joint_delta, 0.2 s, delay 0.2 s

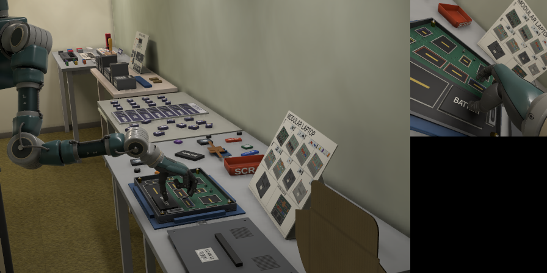R joints -25 16 55 99 44 -57 -22, 252 -564 45, 6 -3 -100, 87 -49 7, 61, tips 16 8 125, 23 84 125, 6 84 125, -10 40 65, -22 39 59. Torso joints 812. Base. Camera -902 -1751 704, 71 65 -28, 67 -74 -4

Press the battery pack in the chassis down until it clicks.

R494493498548498486514495t499505500i500501500m500501500r500500501l500500500 B500500500
